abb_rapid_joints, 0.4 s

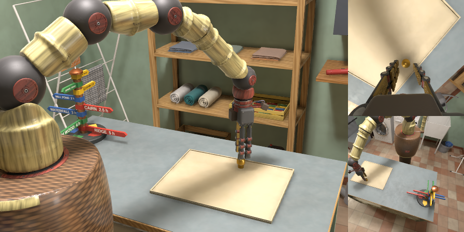R joints 42 59 24 51 0 47 -155, 589 -503 900, 0 1 -100, 93 38 0, 45. Torso joints 402. Base. Camera -775 -513 1619, 90 17 -39, 17 -99 -4
MoveAbsJ [42.2,58.9,23.8,50.7,0.4,46.5,-154.8], vmax, fine, tool0;
g_MoveTo 44.6;
Set_torso [402.4];
Set_base [0.0,0.0,0.0];

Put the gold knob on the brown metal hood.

MoveAbsJ [42.0,58.8,23.9,50.9,0.4,46.4,-154.6], vmax, fine, tool0;
Set_base [0.0,0.1,0.0];
